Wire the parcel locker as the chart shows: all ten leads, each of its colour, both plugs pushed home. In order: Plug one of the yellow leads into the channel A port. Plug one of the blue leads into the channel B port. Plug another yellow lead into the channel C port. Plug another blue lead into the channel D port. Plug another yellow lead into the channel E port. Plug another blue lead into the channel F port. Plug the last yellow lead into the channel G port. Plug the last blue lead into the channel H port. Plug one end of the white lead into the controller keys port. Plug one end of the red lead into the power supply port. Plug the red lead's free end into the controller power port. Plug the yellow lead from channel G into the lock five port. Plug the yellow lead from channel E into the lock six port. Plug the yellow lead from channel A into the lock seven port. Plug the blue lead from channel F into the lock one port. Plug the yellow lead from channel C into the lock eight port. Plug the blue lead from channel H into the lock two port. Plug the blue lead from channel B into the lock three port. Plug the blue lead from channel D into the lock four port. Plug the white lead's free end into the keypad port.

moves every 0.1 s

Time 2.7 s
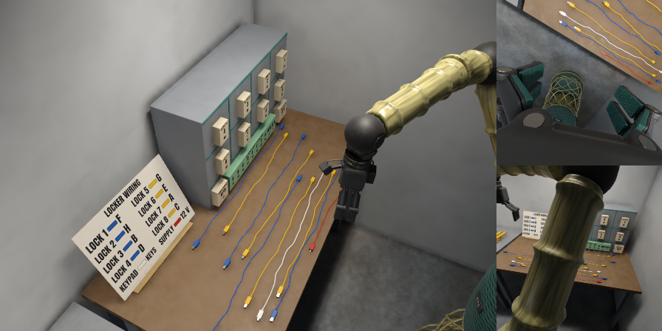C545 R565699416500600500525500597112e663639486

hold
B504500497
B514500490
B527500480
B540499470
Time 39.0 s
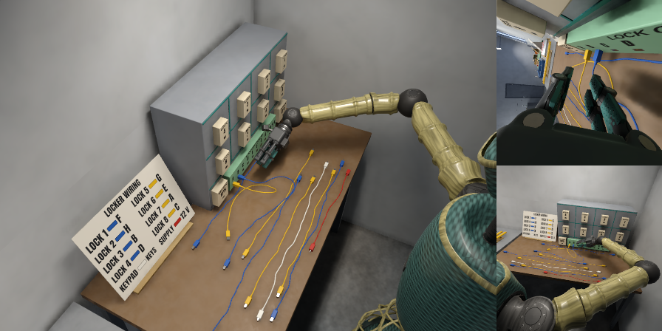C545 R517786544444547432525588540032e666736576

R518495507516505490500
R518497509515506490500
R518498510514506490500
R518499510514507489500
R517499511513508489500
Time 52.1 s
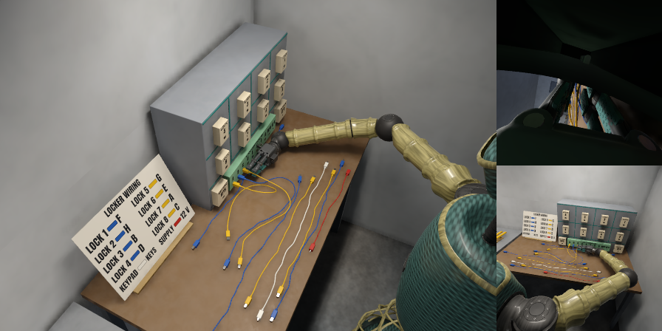C545 R506805547444502417501600501028e650764571

hold
R500499499
hold
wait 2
R507499508500500500495
R514496517
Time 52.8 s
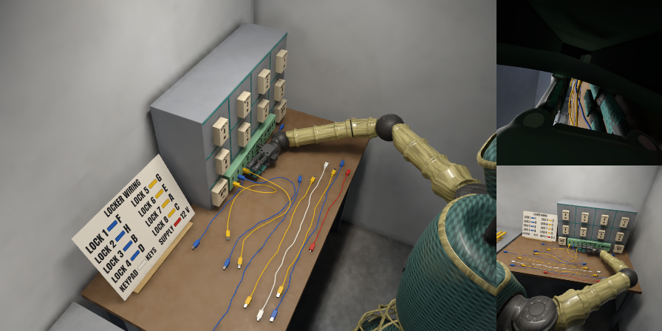C545 R508805548444502417501600501031e651764572

R518484520502501499500e521491505
R520471516504503497500
R524463504507506495500
R528461495509507492500
R535468498511508490500
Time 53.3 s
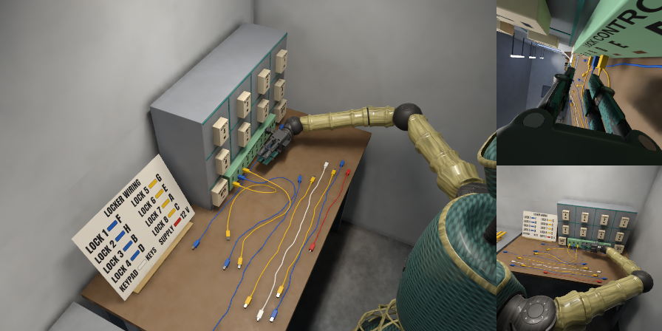C545 R520790554438514423509599510027e670751576

R540478507512508489500
R540487517511507489500
R536492523511507488500e539479498
R532496526511508487500
R529497527511508488500
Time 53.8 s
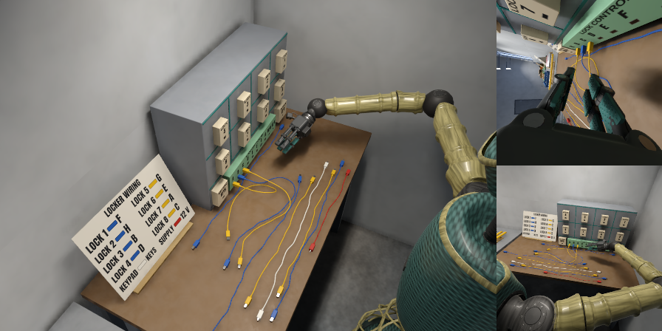C545 R540783564433543439533590527027e695736576

R526498527511509488500
R522499527510510487500
R519500526509511487500
R516500526509512487500
R514501527508513487500
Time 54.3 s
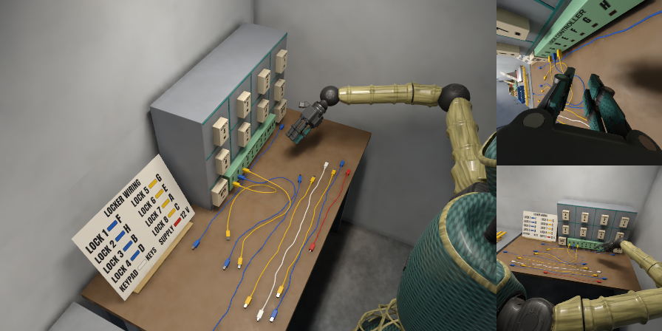C545 R552782579436566462558575533027e706728574

R511501526507513487500e502490498
R508502526506513488500
R506502527506514488500
R503502528505515488500
R500502529504515487500
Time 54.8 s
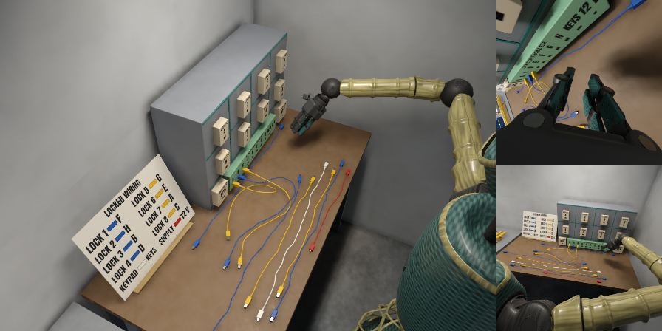C545 R557783594445582486579557522027e704722573

R497503531503515487500
R493504533502515487500
R487505534501514487500e458482500
R481507534501514487500e449486500
R480512532500512488500e446490499
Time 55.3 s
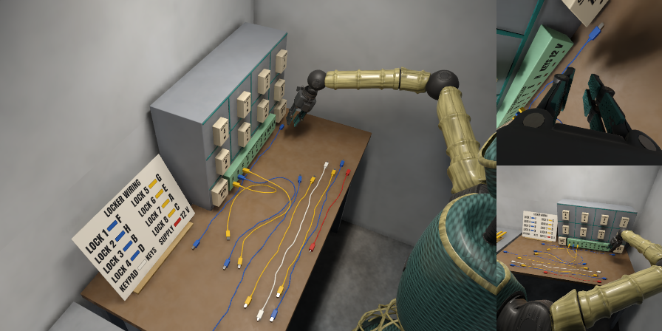C545 R552786612464593500593536499027e685713573

R484517529499510489500
R492522523500508490500
R497524515500506492500
R500521509500504496500
R500516505500502498500
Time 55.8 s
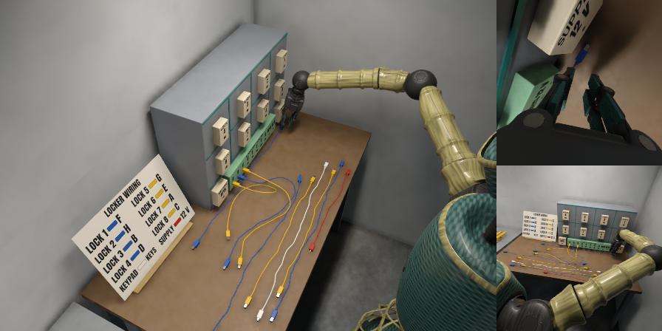C545 R548798624479598502597521486027e666713572

R500508502
hold
hold
hold
hold
